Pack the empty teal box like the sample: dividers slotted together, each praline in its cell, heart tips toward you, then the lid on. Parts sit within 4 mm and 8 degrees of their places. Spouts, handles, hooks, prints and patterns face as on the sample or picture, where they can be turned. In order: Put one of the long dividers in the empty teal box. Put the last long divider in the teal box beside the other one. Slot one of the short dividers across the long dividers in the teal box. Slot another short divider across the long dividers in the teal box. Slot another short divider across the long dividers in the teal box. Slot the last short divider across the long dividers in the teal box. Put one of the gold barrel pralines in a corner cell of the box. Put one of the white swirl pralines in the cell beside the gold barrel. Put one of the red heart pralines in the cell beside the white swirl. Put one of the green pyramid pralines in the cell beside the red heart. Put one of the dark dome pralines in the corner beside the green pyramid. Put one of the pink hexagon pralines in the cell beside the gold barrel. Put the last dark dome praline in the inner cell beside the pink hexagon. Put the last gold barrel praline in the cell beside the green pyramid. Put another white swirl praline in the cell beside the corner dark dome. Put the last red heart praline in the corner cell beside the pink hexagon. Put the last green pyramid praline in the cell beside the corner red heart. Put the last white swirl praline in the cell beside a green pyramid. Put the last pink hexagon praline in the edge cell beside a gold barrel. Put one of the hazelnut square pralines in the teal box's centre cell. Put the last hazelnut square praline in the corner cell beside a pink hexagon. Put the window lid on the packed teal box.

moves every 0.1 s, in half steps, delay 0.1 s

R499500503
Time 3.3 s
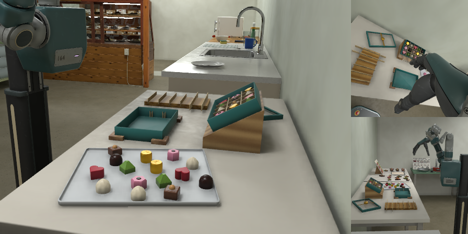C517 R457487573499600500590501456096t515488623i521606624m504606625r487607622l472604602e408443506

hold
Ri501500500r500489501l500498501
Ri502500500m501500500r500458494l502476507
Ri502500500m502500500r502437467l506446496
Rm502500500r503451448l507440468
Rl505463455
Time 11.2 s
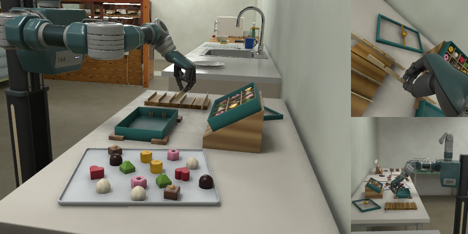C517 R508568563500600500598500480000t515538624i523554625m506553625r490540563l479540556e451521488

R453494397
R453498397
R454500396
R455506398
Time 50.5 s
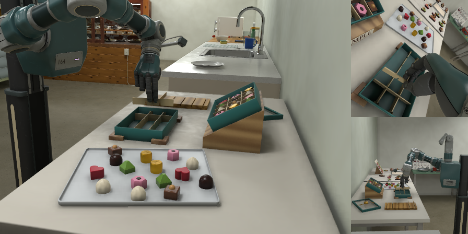C517 R482568523500600501493501400000t515539625i524554626m506554625r490540563l479539557e442493483

R495524484500510500500
R498516497
hold
hold
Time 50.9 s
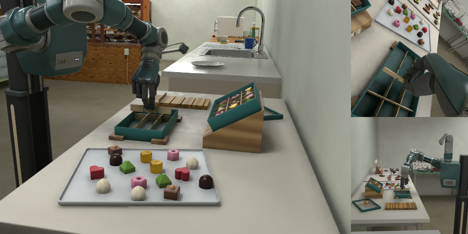C517 R481572517500600501481501402000t515539625i524554626m506554625r490540563l479539557e441496480

hold
R499500503
hold
R500500504
hold
R500500504
hold
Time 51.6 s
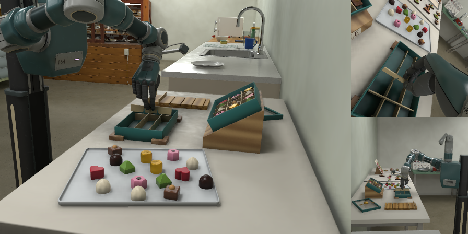C517 R481573517500600501481501402000t515539625i524554626m506554625r490540563l479539557e442496480

hold
R499502503503498505500
R499504503507498510500
R501508502507498510500
R501510502502500506500
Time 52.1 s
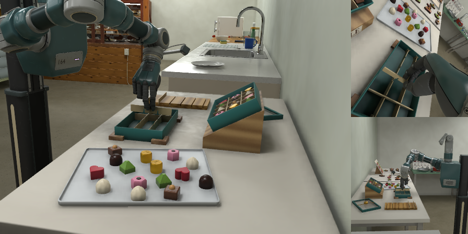C517 R481573517496600503482503402000t515539625i524554626m506554625r490540563l479539557e442496480

R501508502
R502506503499500498500
R499506503498500494500
R497508502499500491500
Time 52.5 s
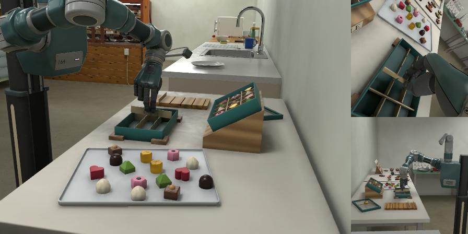C517 R481575517494600504482503402000t515539625i524554626m506554625r490540563l479539557e442498480

R495508503499500491500
R495506503497500492500
hold
hold
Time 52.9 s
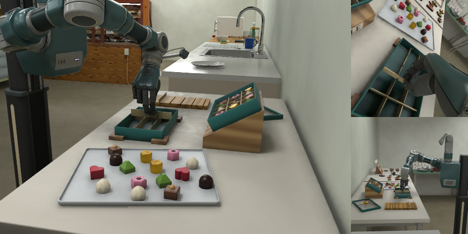C517 R481577517500600503482503402000t515539625i524554626m506554625r490540563l479539557e442498480

hold
R499508503
R499516503501500497500
R499518503
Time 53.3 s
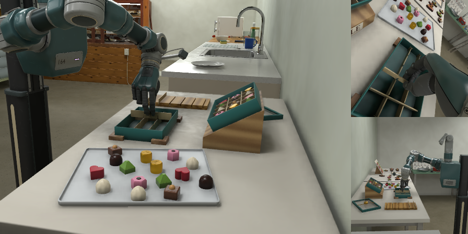C517 R481578517500600503482503402000t515539625i524554626m506554625r490540563l479539557e442498480

R499514503
R498512501
R498510501
R499506503
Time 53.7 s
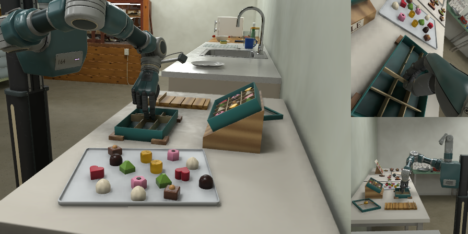C517 R481581517501600503482503402000t515539625i524554625m506554625r490540563l479539557e443500480

R499504506
R500504504
R498506501
hold
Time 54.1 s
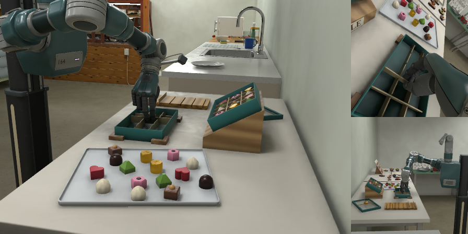C517 R481582517501600503482503402000t515539625i524554625m506554625r490540563l479539557e443501480

hold
hold
R499504503498500501500t500504498i499497499r500501499l500501500
R499506503496500500500t500505498r500501498l500501499
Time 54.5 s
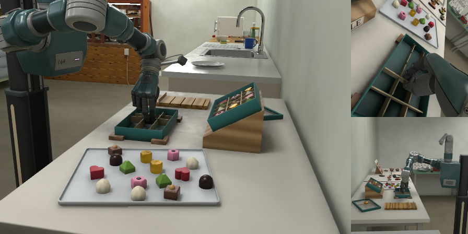C517 R481582517501600503482503402000t515539625i524554625m506554625r490540563l479539557e443501480

R499506503t500506498i499496499m500497500l500501498
Rm500497499r499501498
Rr499501498l500500498
hold
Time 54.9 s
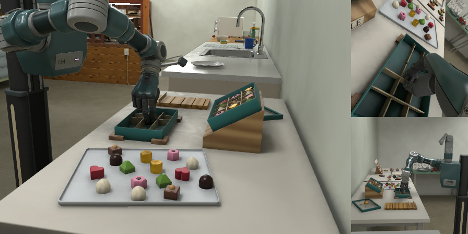C517 R481583517501600501482501402000t515540624i523553625m506554626r490541561l479540555e444502481

Rt500505498i500498499r500500499
Rt500502500i500499500m500499500r500500501l500500501
Rt500499500i500501500m500501500
R499500503t500499500i500502500m500502500
Rt500498500i500502500m500502500
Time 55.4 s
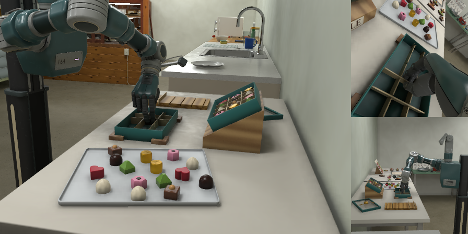C517 R481583517501600501482501402000t514539625i523554626m507554625r490542560l478540555e444502481

Rt500497500i500503500m500503500
Rt500494500i500506500m500506500r500499501l501500501
Rt500493500i500508500m500508500r500500502l501499502
Rt501494500r500500502l501499503
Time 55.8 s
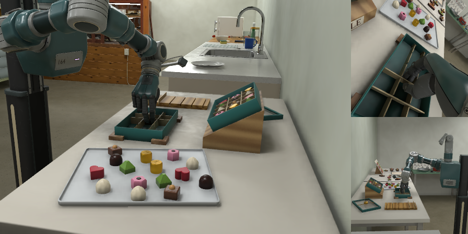C517 R481583517501600501482501402010t514534624i523559625m507559625r490541561l478540555e444502481

Rr500500502
Rr500500502l500500502
Rr500500502l500500502
hold
Rr500499501
hold
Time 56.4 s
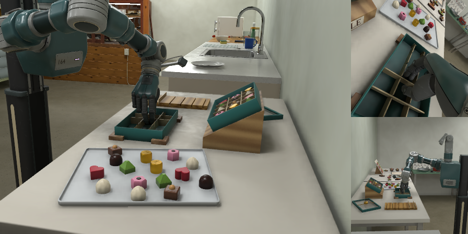C517 R481583517501600501482501402020t515529624i523564626m507564625r490541565l479539559e444502481

R498498501r500499501
R498494501
R499482503
R500470507500498500500
R501460521500488500500
R502458539500478500500
